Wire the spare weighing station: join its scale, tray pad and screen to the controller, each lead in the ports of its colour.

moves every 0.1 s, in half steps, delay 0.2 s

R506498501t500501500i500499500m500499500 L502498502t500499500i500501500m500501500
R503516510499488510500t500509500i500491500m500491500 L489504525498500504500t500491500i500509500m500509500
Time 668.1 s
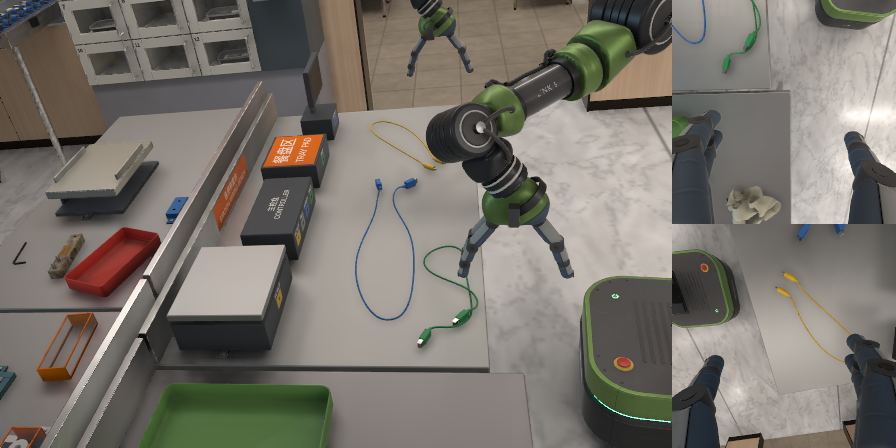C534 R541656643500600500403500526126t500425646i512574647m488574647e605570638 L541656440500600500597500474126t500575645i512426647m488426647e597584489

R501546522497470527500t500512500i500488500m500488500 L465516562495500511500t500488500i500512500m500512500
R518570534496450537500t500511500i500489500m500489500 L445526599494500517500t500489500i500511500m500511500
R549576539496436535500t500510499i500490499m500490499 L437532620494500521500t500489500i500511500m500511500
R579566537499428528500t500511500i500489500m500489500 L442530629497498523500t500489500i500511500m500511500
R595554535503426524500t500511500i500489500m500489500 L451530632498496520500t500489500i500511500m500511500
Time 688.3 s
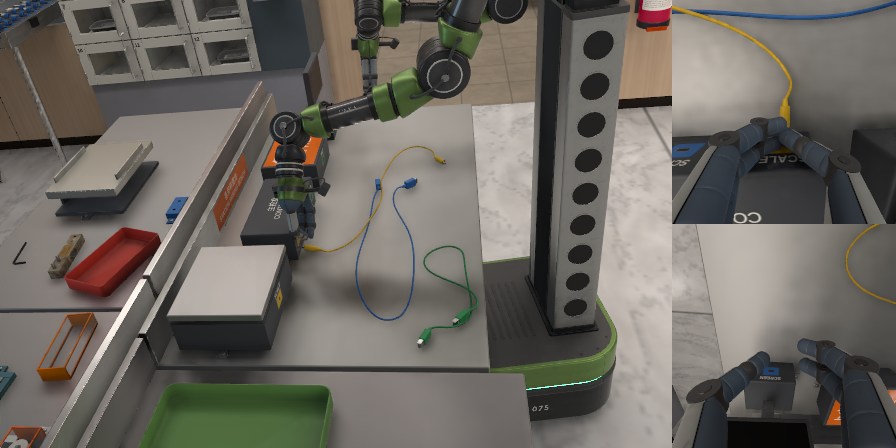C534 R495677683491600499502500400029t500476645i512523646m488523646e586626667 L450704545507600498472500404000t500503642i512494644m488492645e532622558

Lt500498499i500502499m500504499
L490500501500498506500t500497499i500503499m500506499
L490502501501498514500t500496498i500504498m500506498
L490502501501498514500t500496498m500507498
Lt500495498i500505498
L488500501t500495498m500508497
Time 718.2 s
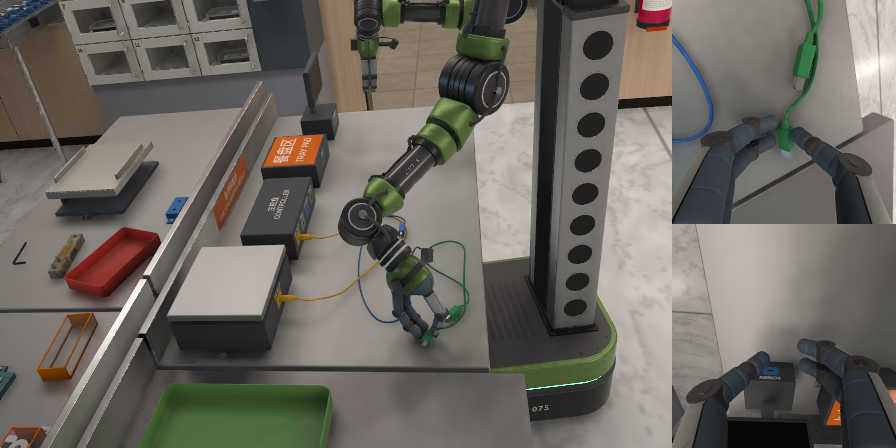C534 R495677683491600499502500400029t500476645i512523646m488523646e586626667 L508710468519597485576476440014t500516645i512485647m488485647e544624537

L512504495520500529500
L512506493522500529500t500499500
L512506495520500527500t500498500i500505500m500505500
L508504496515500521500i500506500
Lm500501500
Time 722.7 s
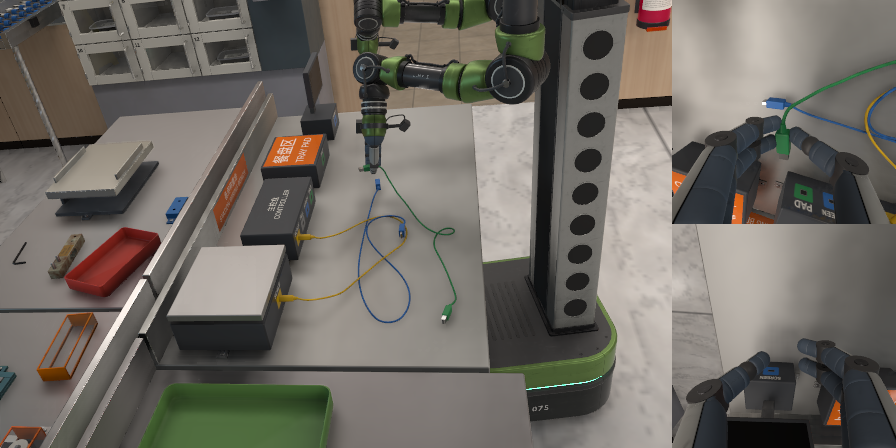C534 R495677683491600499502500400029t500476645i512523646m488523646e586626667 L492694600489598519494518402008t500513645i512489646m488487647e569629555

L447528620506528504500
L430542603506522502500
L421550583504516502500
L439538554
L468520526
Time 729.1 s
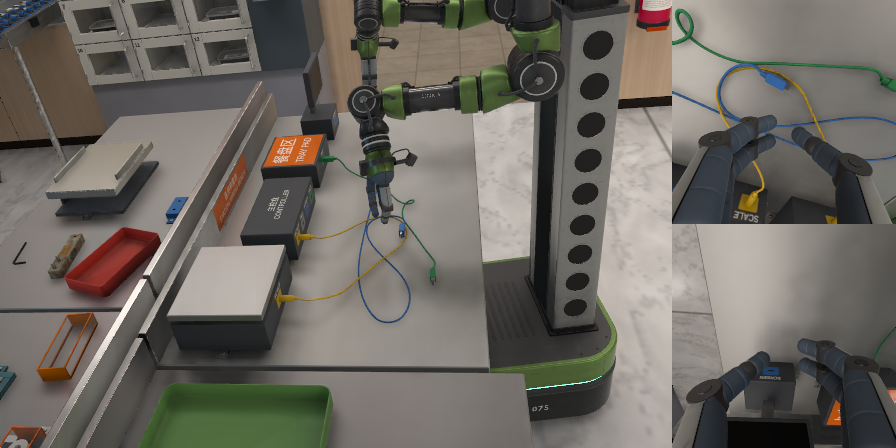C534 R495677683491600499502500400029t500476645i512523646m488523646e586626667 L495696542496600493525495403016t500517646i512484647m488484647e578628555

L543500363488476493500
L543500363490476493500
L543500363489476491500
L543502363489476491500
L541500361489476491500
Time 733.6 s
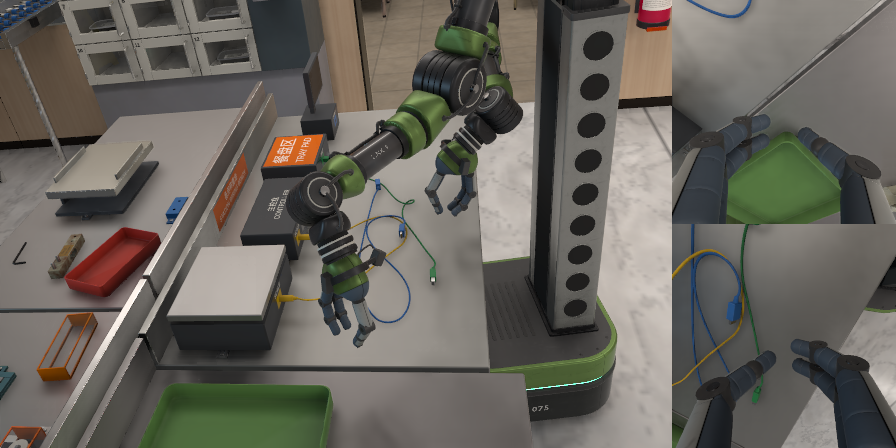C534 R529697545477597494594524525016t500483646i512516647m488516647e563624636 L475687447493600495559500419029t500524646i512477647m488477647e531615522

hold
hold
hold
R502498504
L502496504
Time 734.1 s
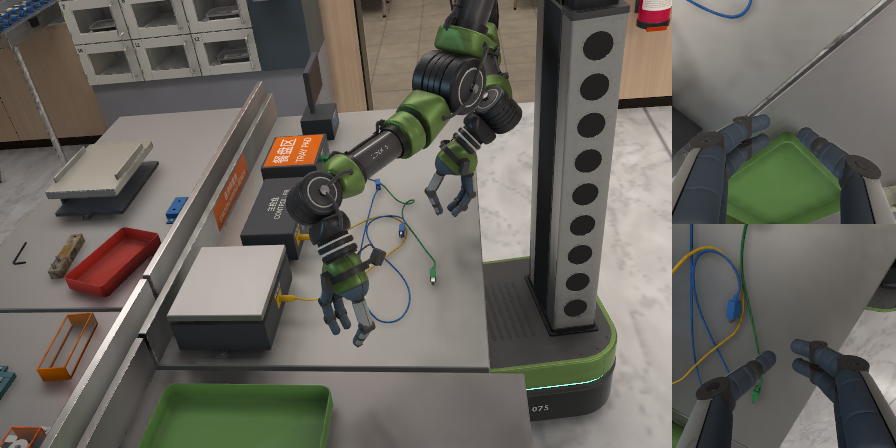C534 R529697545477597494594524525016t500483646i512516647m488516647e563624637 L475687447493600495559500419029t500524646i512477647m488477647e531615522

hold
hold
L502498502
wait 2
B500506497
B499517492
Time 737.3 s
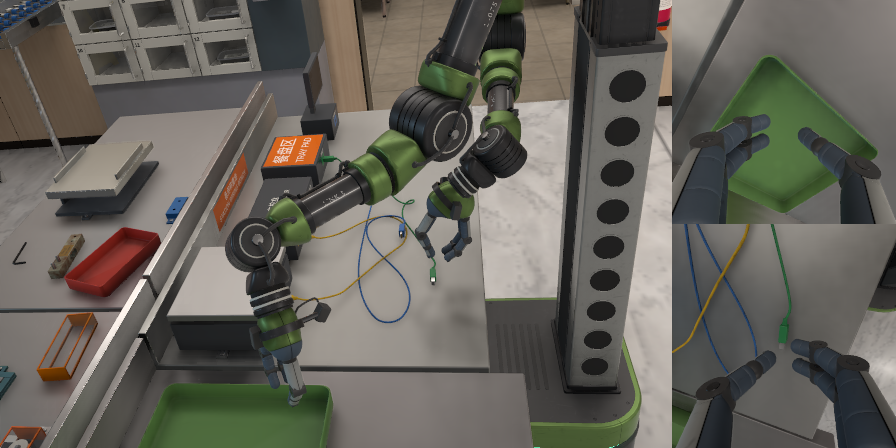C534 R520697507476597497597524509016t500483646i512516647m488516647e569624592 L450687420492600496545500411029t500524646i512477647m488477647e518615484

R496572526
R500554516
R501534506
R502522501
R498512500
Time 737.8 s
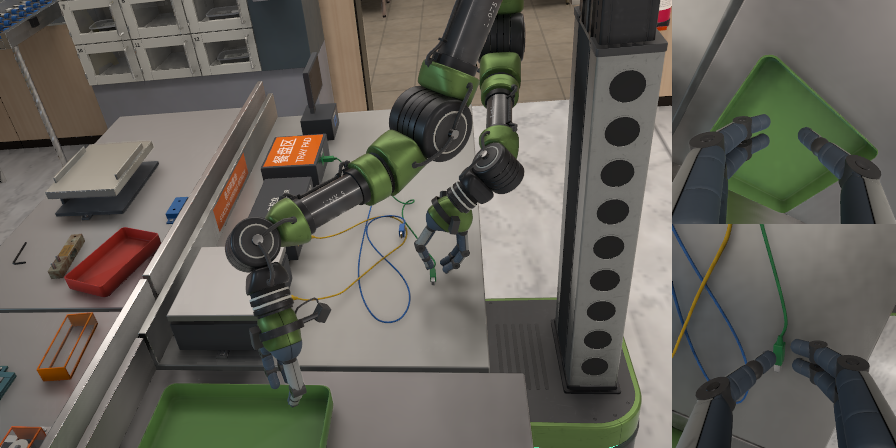C534 R519707510475597498597525508016t500483646i512516647m488516647e568623591 L450687420492600496545500411029t500524646i512477647m488477647e518615484

R495504503
R493504504
R491504504t500499500
R491504504
R491504504
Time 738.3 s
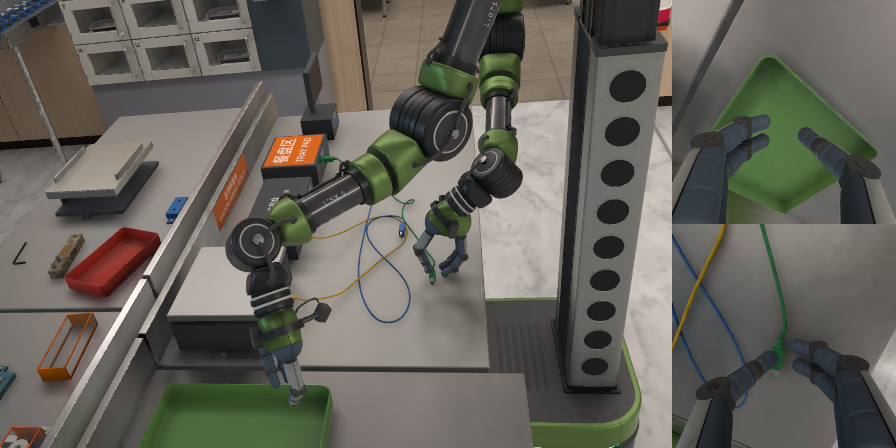C534 R518709510475597498597525508015t500483646i512516647m488516647e568623589 L450687420492600496545500411029t500524646i512477647m488477647e518615484

R493504504
R493504504
Rt500501500
R499502502
Rt500502500
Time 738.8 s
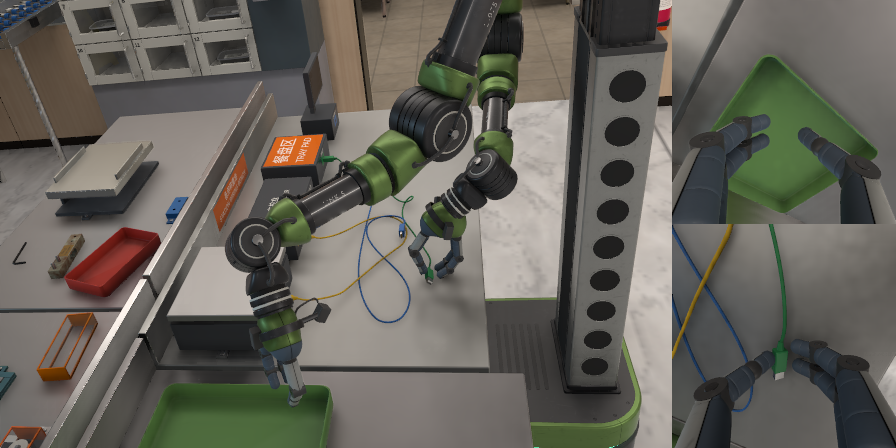C534 R516710511475597498597525508017t500482646i512516647m488516647e567623589 L450687420492600496545500411029t500524646i512477647m488477647e518615484

Ri500499500m500499500
Rt500504498i500497499m500497499
R500498502t500501500i500499500m500499500
Rt500501500
R498498500500500498500
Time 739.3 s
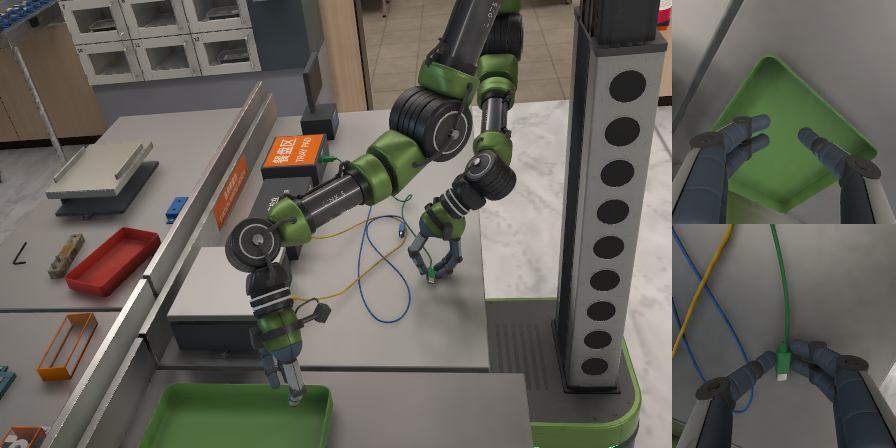C534 R516710511475597498597525508013t500484645i512514646m488514646e567623589 L450687420492600496545500411029t500524646i512477647m488477647e518615484

R496502501501500487500
R492504502503500477500
R490504502503502469500
R490506502502502465500
R490508502502500465500i500501500m500501500
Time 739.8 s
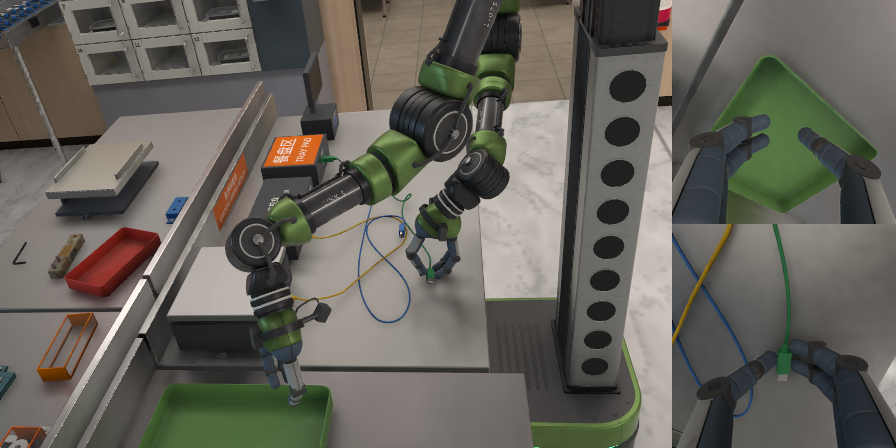C534 R515710511483599499598517508013t500484645i512514646m488514646e566622588 L450687420492600496545500411029t500524646i512477647m488477647e518615484

R490508502502500465500t500504500i500496500m500497500
Rt500505500m500496500
R499504502501500485500t500499500m500499500
Rt500502499i500497498m500496498 L502498501
R505502503t500507496i500492496m500492496
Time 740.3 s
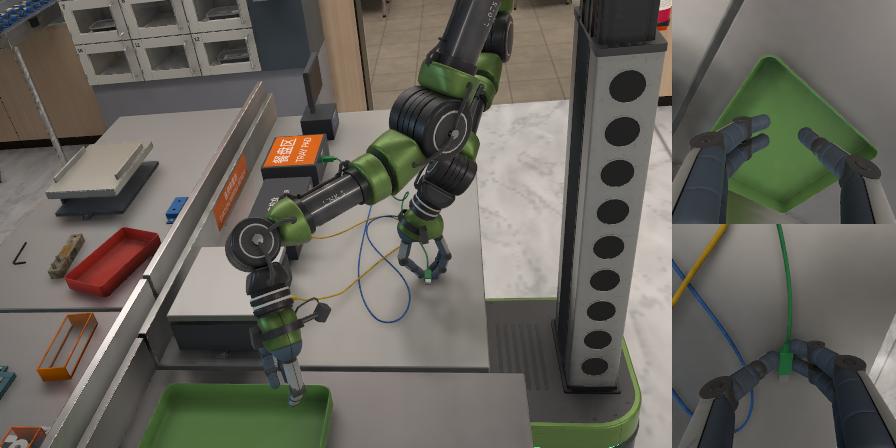C534 R513711511505600500600495507010t500487645i512514647m488514647e560620585 L450687420492600496545500411029t500524646i512477647m488477647e518615484

R505490503t500513495i500490495m500489495
R503470503m500490496
R502434501
R502408501
R503422503
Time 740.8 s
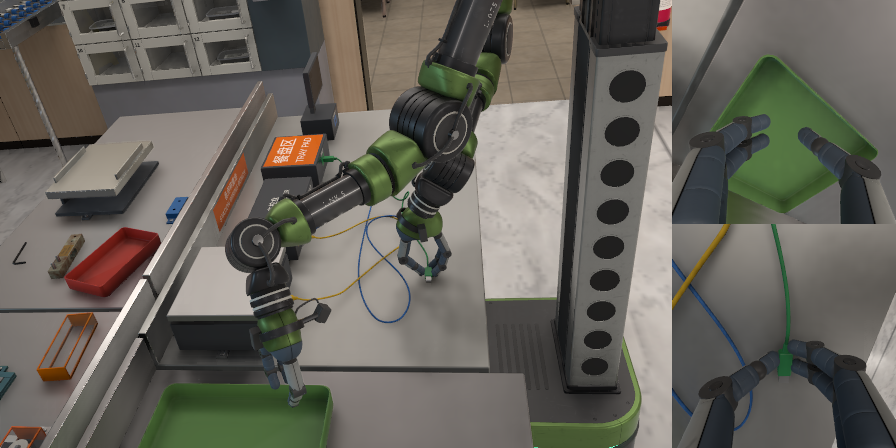C534 R513708511507600500599493508008t500488644i512512646m488513646e560621586 L450687420492600496545500411029t500524646i512477647m488477647e518615484

R502452501
hold
hold
hold
hold
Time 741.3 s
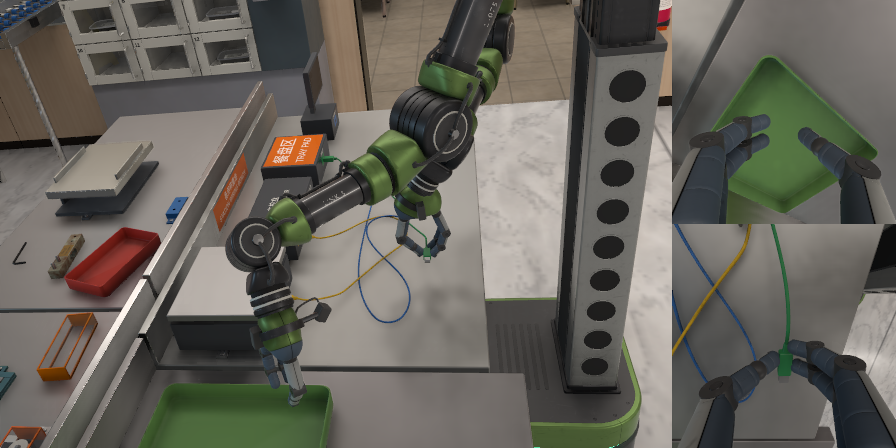C534 R514697511507600500599493508008t500488644i512512646m488513646e561622590 L450687420492600496545500411029t500524646i512477647m488477647e518615484

R500496545500522500500
R498494589500542500500
R497494626500560500500
R497494636500564500500
R498494638502566500500
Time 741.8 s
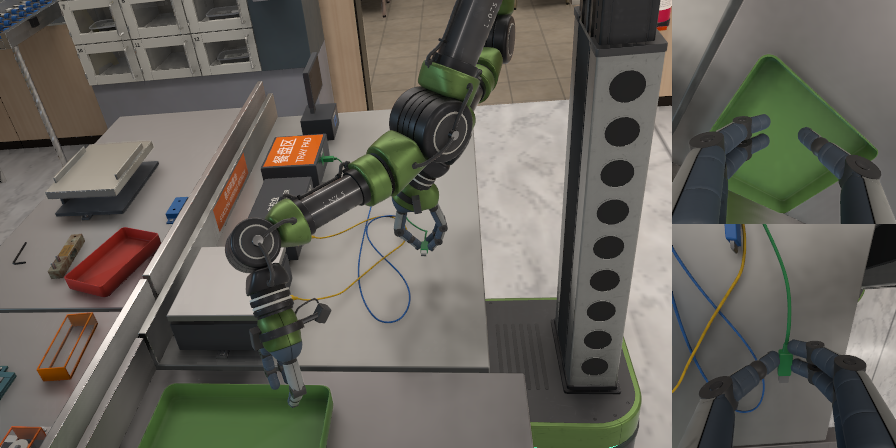C534 R513696519507600499600493494008t500488644i512512646m488513646e563624593 L450687420492600496545500411029t500524646i512477647m488477647e518615484

R497494636502566500500
R493494635502566500500
R484494633502566500500
R467496629502566500500
R451498623502566500500
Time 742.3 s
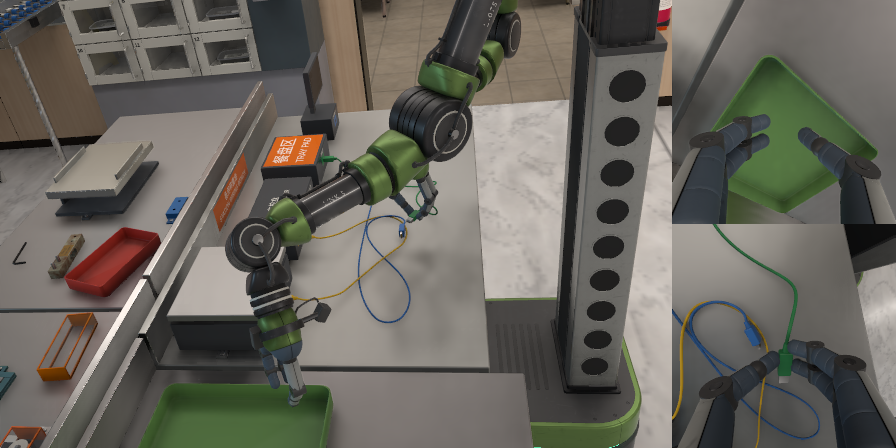C534 R512695547507600496586492449008t500488644i512512646m488513646e569628611 L450687420492600496545500411029t500524646i512477647m488477647e518615484

R430502611500566500500
R414504598500566500500
R399508585500566500500
R393510577502566500500
R387516570502566500500
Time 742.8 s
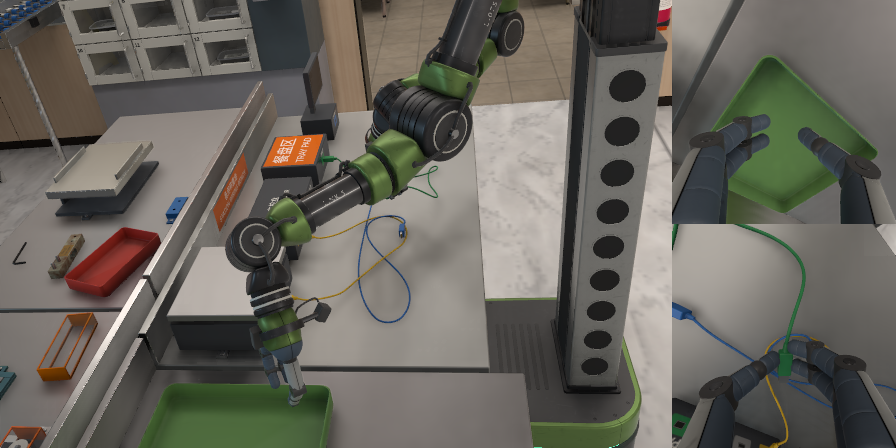C534 R499696570505600493553491416008t500488644i512512646m488513646e571628617 L450687420492600496545500411029t500524646i512477647m488477647e518615484

R386520566502564501500
R384528556500556502500
R390532546500546502500
R421526531500530502500
R459514516
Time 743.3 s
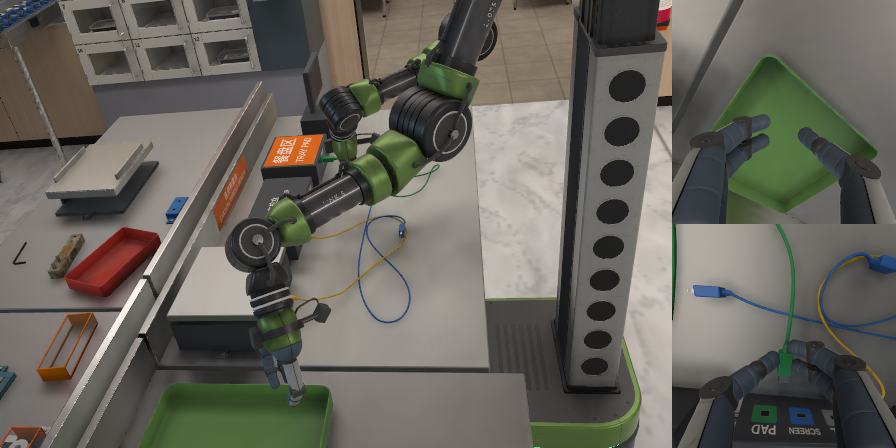C534 R475700584502600492511491401008t500488644i512512646m488513646e554626610 L450687420492600496545500411029t500524646i512477647m488477647e518615484

R487504507
hold
hold
hold
R484500504498498499500
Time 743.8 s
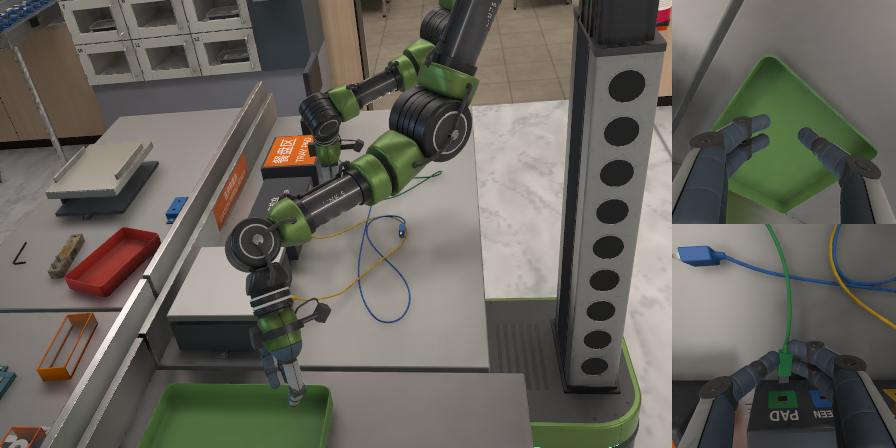C534 R467703586500600492501492400008t500488644i512512646m488513646e543622607 L450687420492600496545500411029t500524646i512477647m488477647e518615484

R466502506494498499500
R461500507
R468500505
R479498505
R484498504
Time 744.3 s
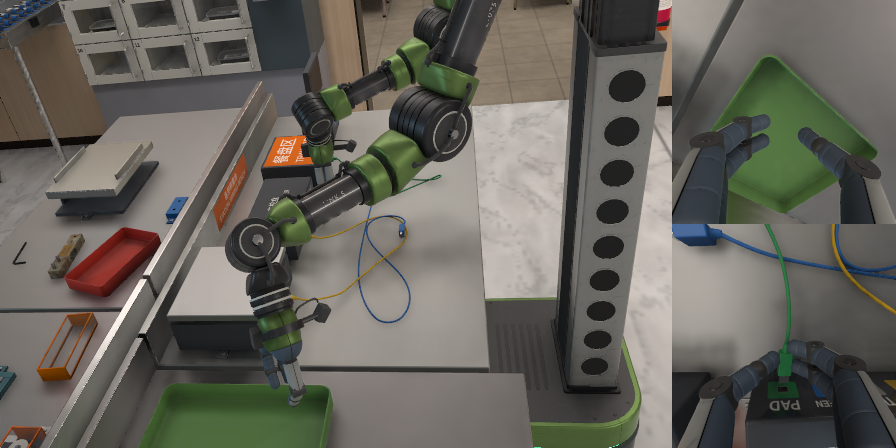C534 R462703587501599489502489401008t500488644i512512646m488513646e540621606 L450687420492600496545500411029t500524646i512477647m488477647e518615484

R491498504
hold
R499498502
hold
hold
hold
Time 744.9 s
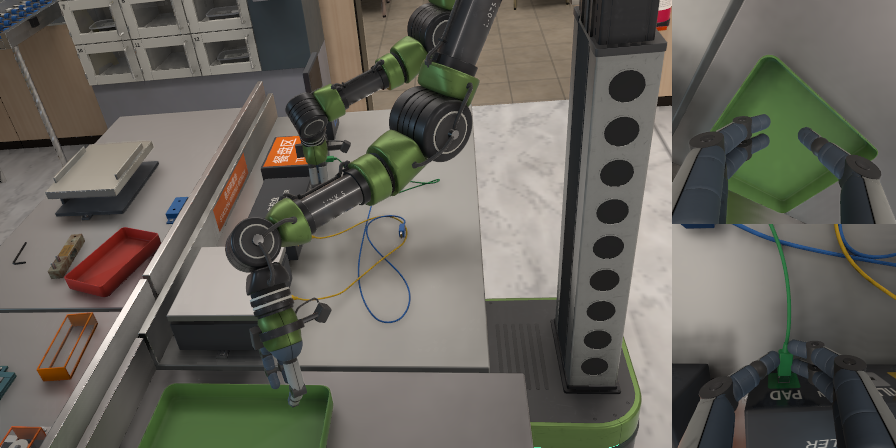C534 R459703587501599489502489401008t500488644i512512646m488513646e536619606 L450687420492600496545500411029t500524646i512477647m488477647e518615484

R494498501
R486498503
R481498505
R479498505
hold
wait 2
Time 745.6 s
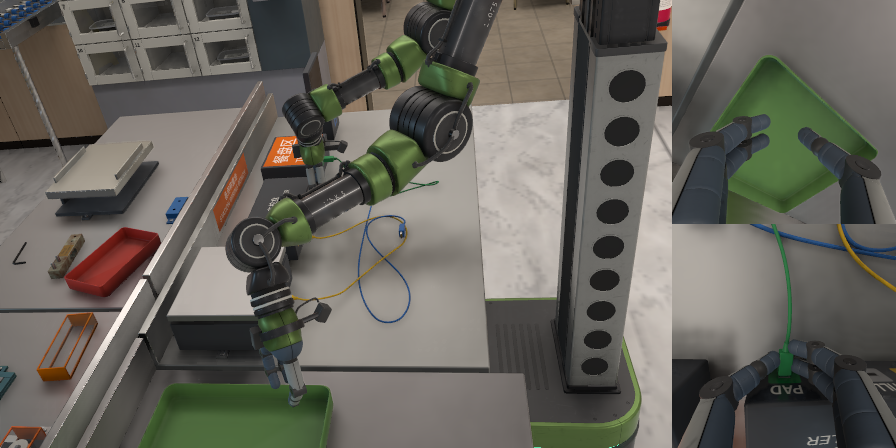C534 R457703588501599489502489401008t500488644i512513646m488514646e533618605 L450687420492600496545500411029t500524646i512477647m488477647e518615484

hold
R500498500
R508496500
R510496500
hold
R508498500
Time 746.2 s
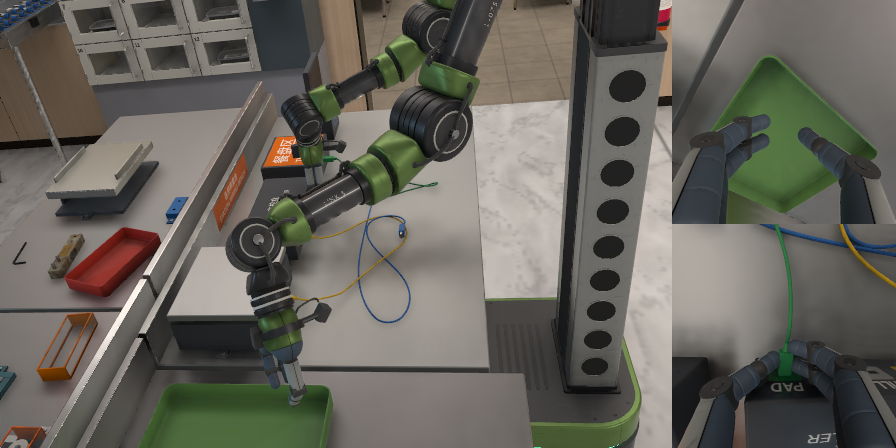C534 R457703588501599489502489401008t500488644i512513646m488514646e533617605 L450687420492600496545500411029t500524646i512477647m488477647e518615484

hold
hold
R506498501t500510496i500492497m500491497 L515500546498516499500t500499500i500502500m500501500
R504498499t500502499i500498499m500497499 L526502593497532497500t500495499i500505499m500504499
Rt500494500i500505500m500504500 L535506631495544497500t500496500i500504500m500504500
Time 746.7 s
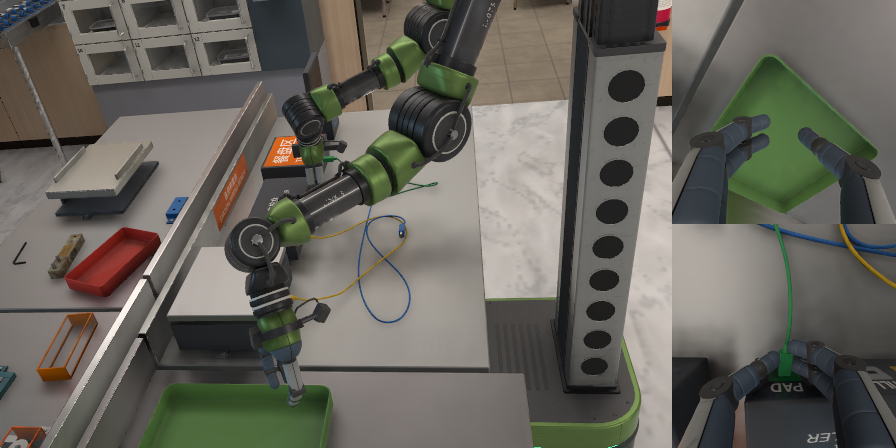C534 R457703588500599489502489401008t500488644i512512646m488514646e534618605 L450687420492600496545500411029t500524646i512477647m488477647e518615484

R507492503t500491501i500508501m500506501 L538504643493548497500t500496499i500503499m500503499
R516464515t500491501i500508501m500507500 L538504643493548497500t500492497i500507498m500507498
R528436530t500494501 L538506643495550497500t500498500i500502500m500501500
R539434563502500501500t500495500i500505500m500505500 L537506641495550497500t500495499i500504499m500504499
R546452592505500503500i500503500 L538506643495550497500t500502501i500499501m500499501
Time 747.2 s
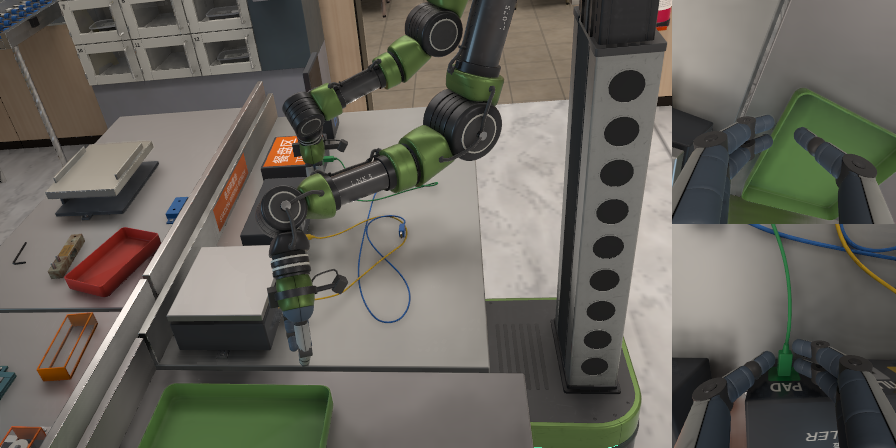C534 R458702588501599489502489401021t500480645i512518646m488518647e535619606 L456688443493600494519496402019t500518645i512482646m488482646e535625500

R549472614505500505500t500498500 L538506643494548499500t500503501i500498501m500499501
R551482622505500505500m500501500 L538506643494548499500
R552486623505500505500 L539506641494548499500
R552486623507500504500 L537506641494550499500
R550486624507500504500 L537506641496550501500
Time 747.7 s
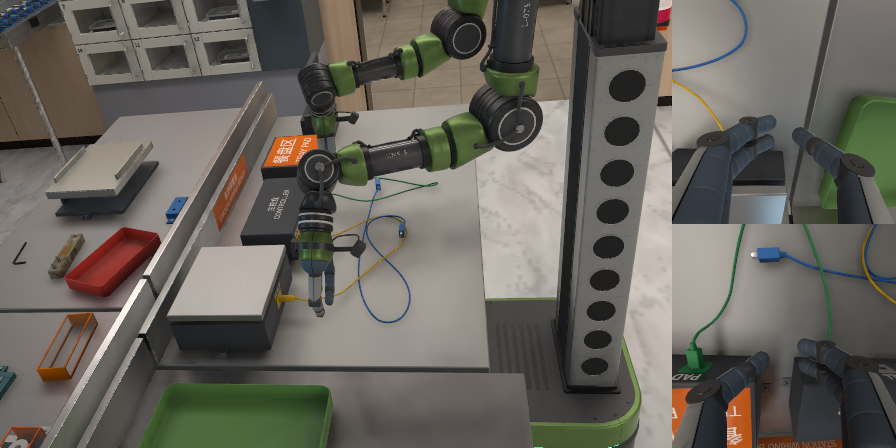C534 R466692606498600491502491400030t500476645i512523647m488523647e551625614 L463689472492599492484491402018t500518645i512483647m488483646e555629510

R549486622508500506500 L537508641496550501500
R549486622508500506500 L539508641496548501500
R549486622508500506500 L537508641496548501500
R549486622507502504500 L537508641497548503500
R548486616507502504500 L537506641497550503500
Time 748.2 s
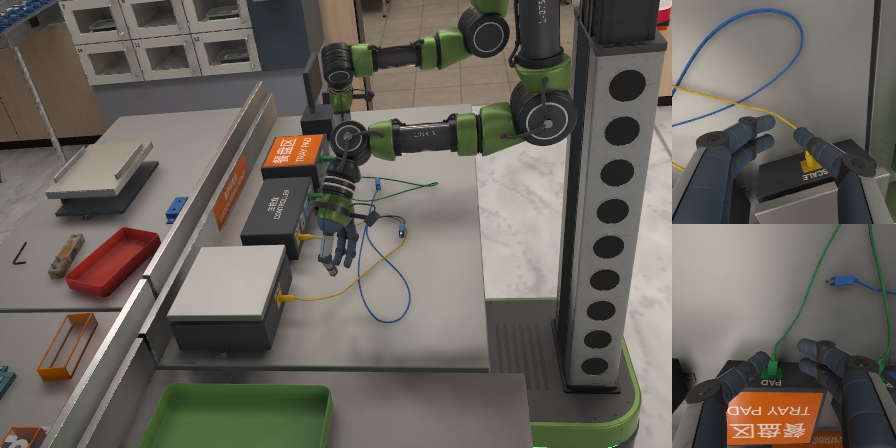C534 R476689631494600495503496400030t500475645i512523647m488523647e566628620 L471691501489599490451486414019t500519645i512482647m488483647e570628510

R536490582 L537508641497550503500
R521494544 L537506641497550503500
L537508641497548503500
L537508639497548505500
L537508641497548505500
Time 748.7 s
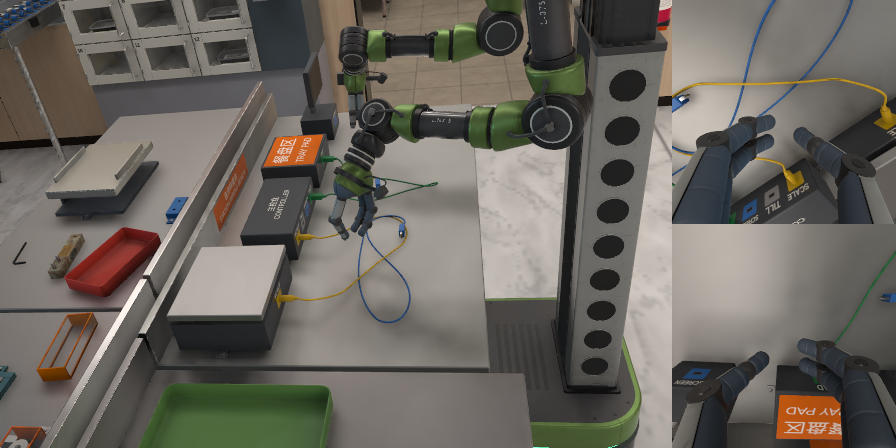C534 R484687652492600499502499400030t500475645i512523647m488523647e574629621 L478692530484598491424482437019t500519645i512482647m488483647e573627503

L537508641497550505500
L538506643497550505500
L537508641499550504500
L536506644499550504500
L537506641499548504500
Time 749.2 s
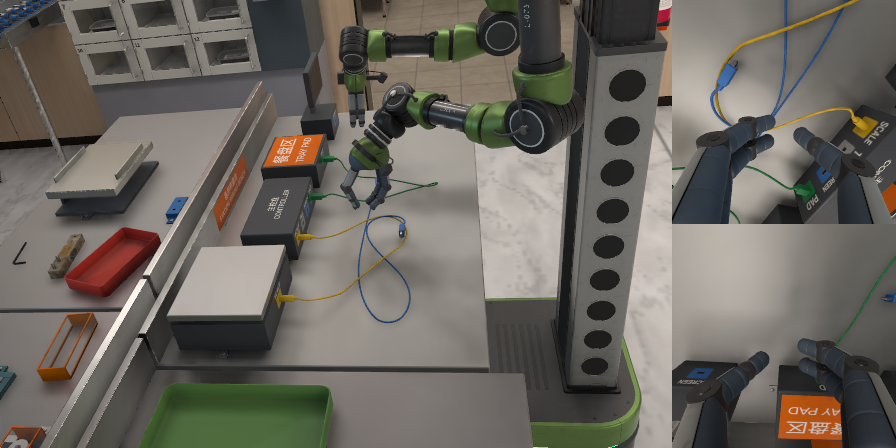C534 R484687652492600500502500400030t500475645i512523647m488523647e574629621 L486694559478597494408477468019t500519645i512482647m488483647e567628502

L537506641499548506500
L537506641499548506500
L537506641499550506500
L535506633501548504500
L526504594501534504500
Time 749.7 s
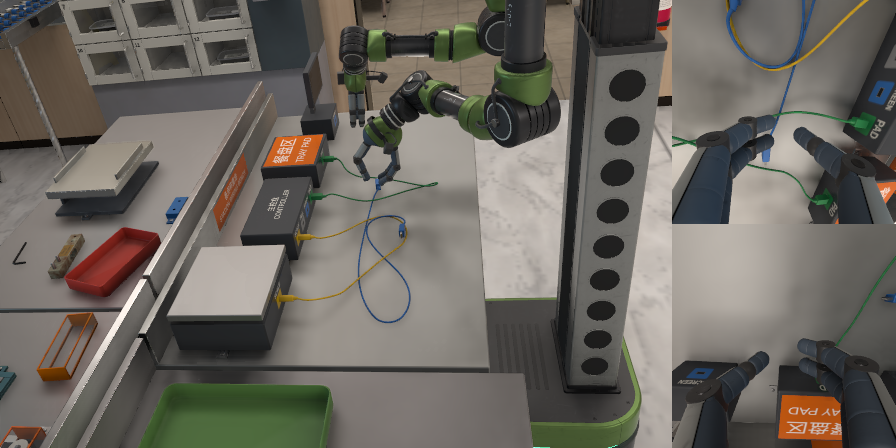C534 R484687652492600500502500400030t500475645i512523647m488523647e574629621 L493696589473596500404473501019t500519645i512482647m488483647e560629511

L514502550502518501500
hold
hold
hold
L501498498
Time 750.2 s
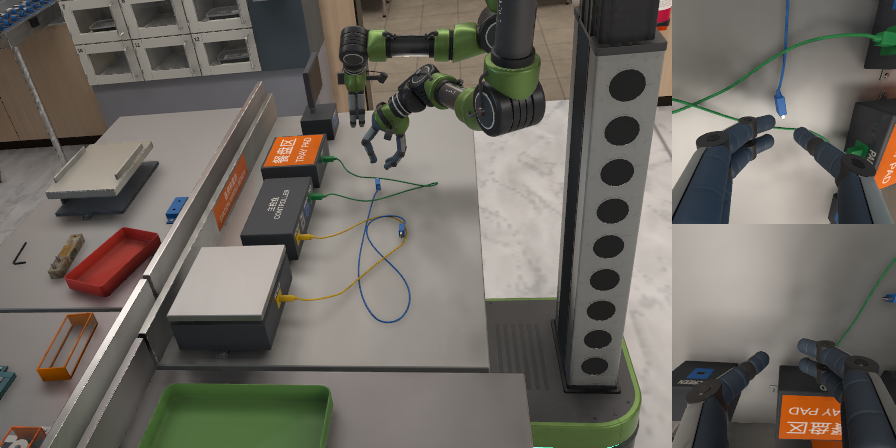C534 R484687652492600499502500400030t500475645i512523647m488523647e574629621 L497697607471595506407470522019t500519645i512482647m488483647e557628520

hold
hold
R501498498
hold
R501498496
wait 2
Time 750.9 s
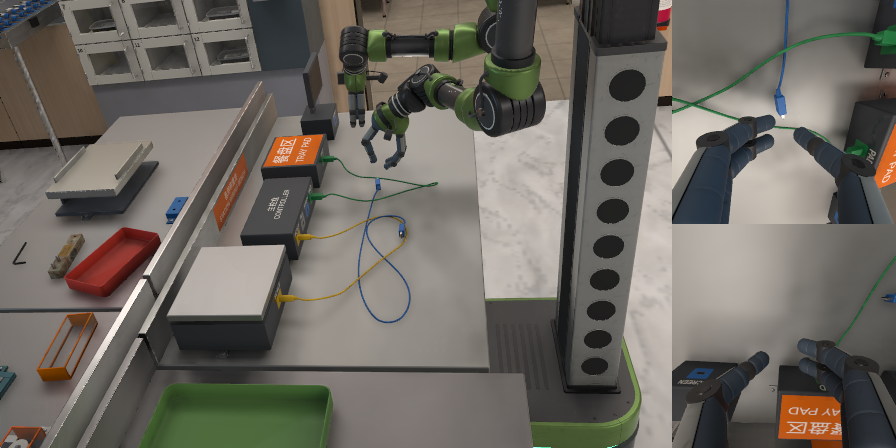C534 R484687652492600499502500400030t500475645i512523647m488523647e574629621 L497697607471596507407470522019t500519645i512482647m488483647e557628520

hold
L500530482500504500500
L498558466500508500500
L500568463
L501554477
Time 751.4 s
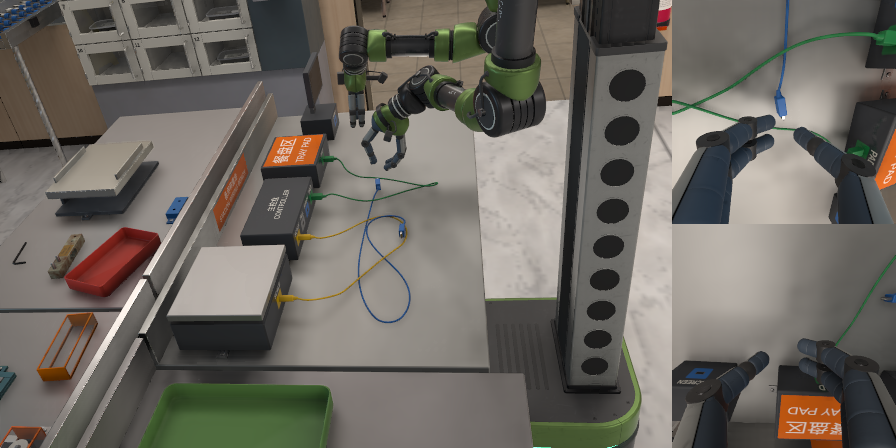C534 R484687652492600499502500400030t500475645i512523647m488523647e574629621 L497699606471596507407470523019t500519645i512482647m488483647e557628519

L502536491
L500522498
L496512501
L492504500
L489502498
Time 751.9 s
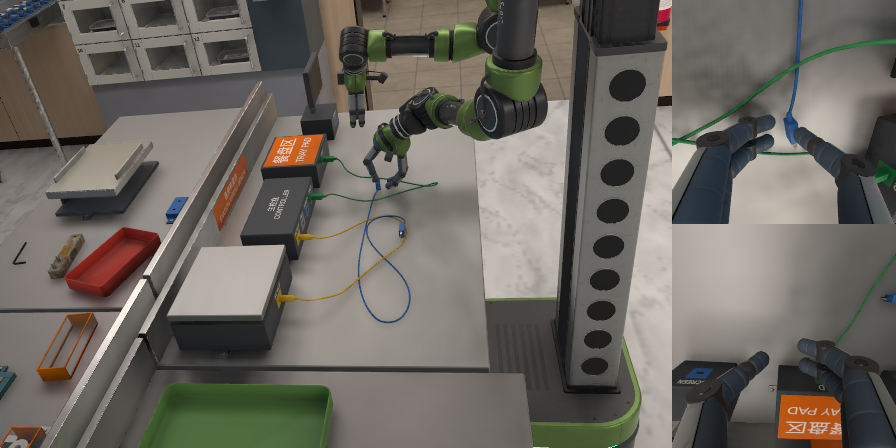C534 R484687652492600500502500400030t500475645i512523647m488523647e574629621 L497708602472596508408470526019t500519645i512482647m488483647e557628518

L489502498
L487504499
L487504499t500500501
L487504499
L489504498
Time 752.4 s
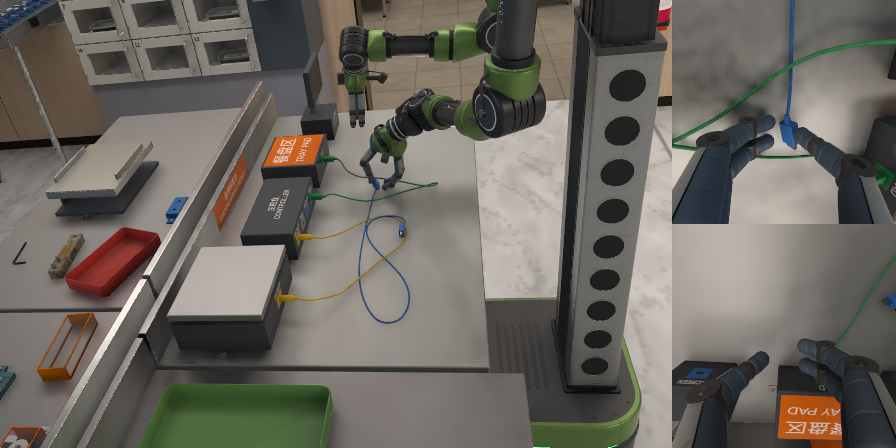C534 R484687652492600500502500400030t500475645i512523647m488523647e574629621 L494709602471595508408470525020t500519645i512482647m488483647e556628519

L494504499
Lt500498500
hold
Lt500497499i500501500
Lm500501500
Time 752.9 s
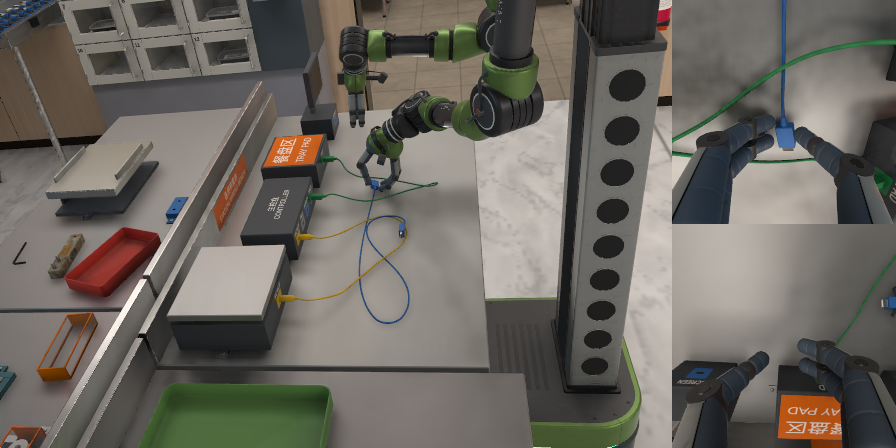C534 R484687652492600499502500400030t500475645i512523647m488523647e574629621 L492710602472596508408470525019t500519646i512482647m488483647e556628520

L500498498
Li500501500
L500500498500500498500
L496502499495500487500
L492504500492500475500
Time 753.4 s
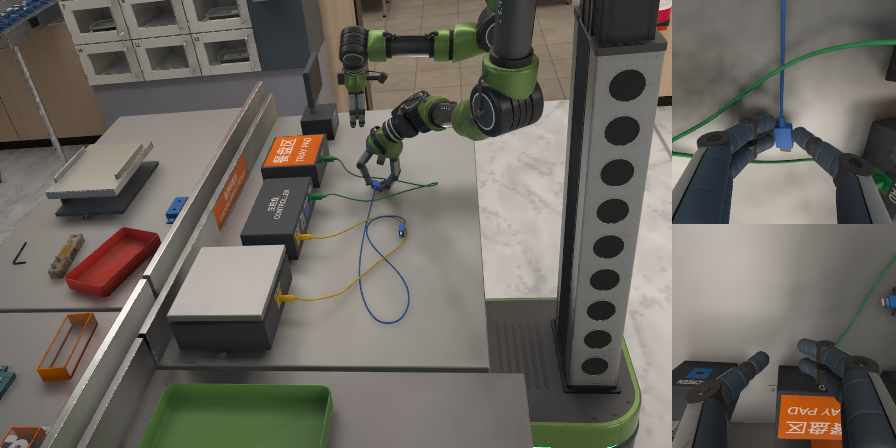C534 R484687652492600499502500400030t500475645i512523647m488523647e574629621 L492710602472596508408471526017t500517645i512483647m488483647e556628520

L490506500490500465500
L488506501490500459500
L488508501488500460500
L488508501489500462500i500504500m500504500
L492506500493500471500t500501500i500505500m500500501
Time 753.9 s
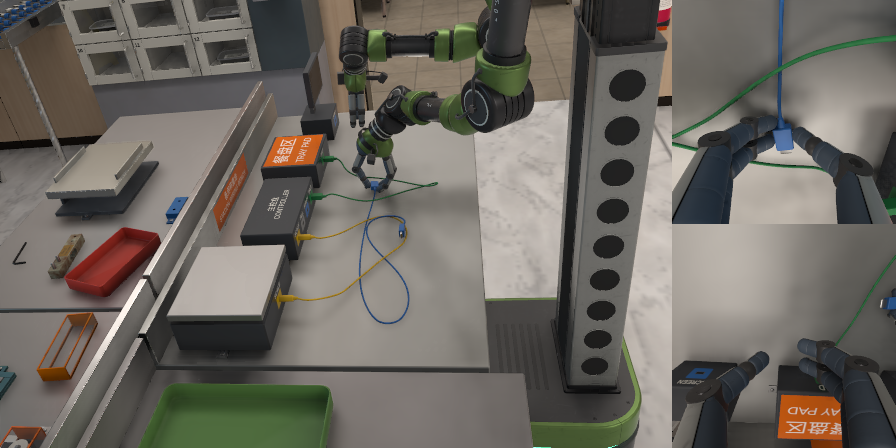C534 R484687652492600500502500400030t500475645i512523647m488523647e574629621 L491711602491600502404491527016t500517645i512484646m488483646e553627525

L498502499496500484500
Lt500501500i500501499m500502499
L503500497t500496499i500504498m500507498
L501488498t500490496i500508496m500510496
L501470498t500486495i500511496m500511496
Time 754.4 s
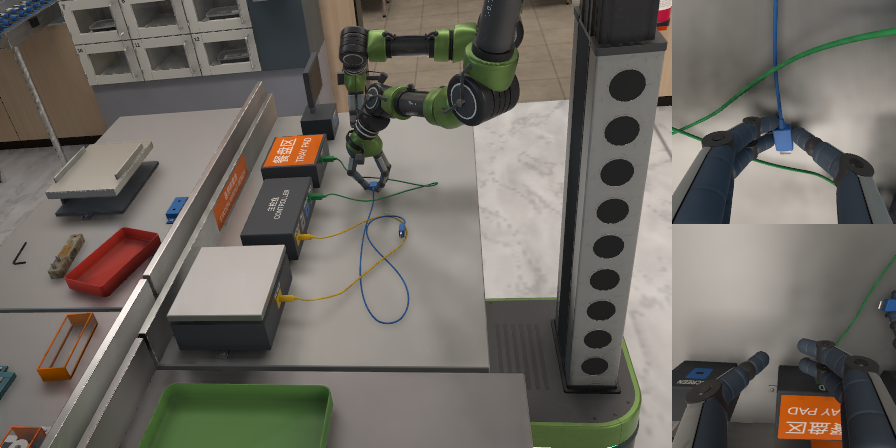C534 R484687652492600499502500400030t500475645i512523647m488523647e574629621 L490711603506600498404507527015t500517644i512486647m488484647e547626530

L502434500t500487495m500511496
L501408498
L503420497
L501452498
hold
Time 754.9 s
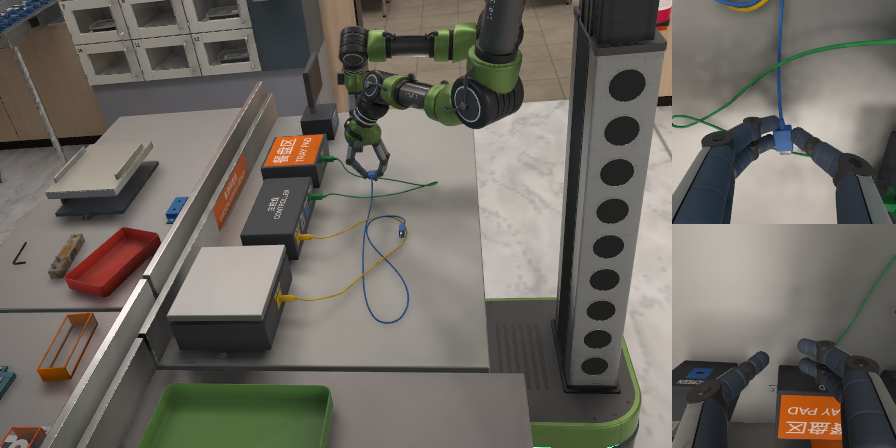C534 R484687652492600499502500400030t500475645i512523647m488523647e574629621 L490701603506600498404507527012t500515644i512487646m488485647e549627528

hold
hold
hold
hold
hold
hold
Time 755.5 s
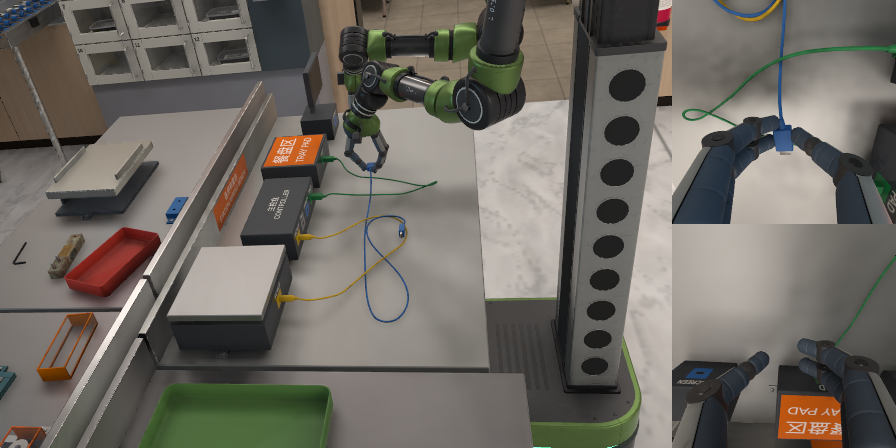C534 R484687652492600499502500400030t500475645i512523647m488523647e574629621 L490697602506600498404507527012t500515644i512487646m488485647e549627527

L501500498
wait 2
L493498477500474500500
L485496454501448498500
L479494437501426498500
L478492431501420498500
L476492432500420500500
L473492430500420500500
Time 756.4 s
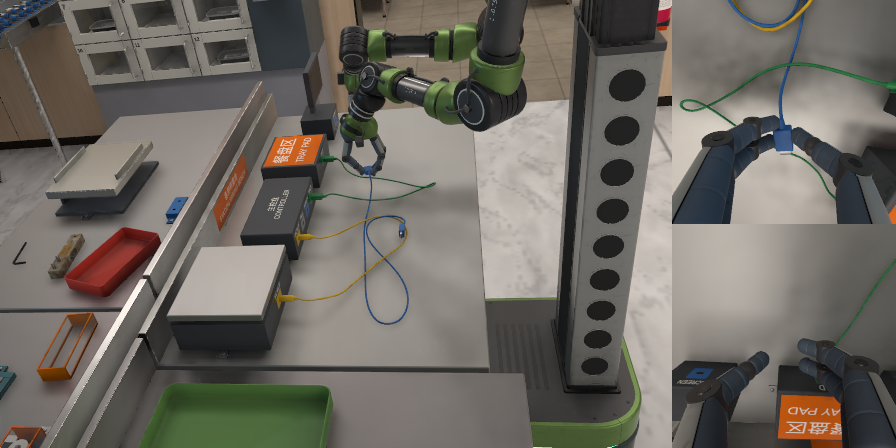C534 R484687652492600499502500400030t500475645i512523647m488523647e574629621 L488697597508600500400508505012t500515644i512487646m488485647e550627526

L473496430500418500500
L470498433500418500500
L466502436500418500500
L460506442500420500500
L453512449500420500500
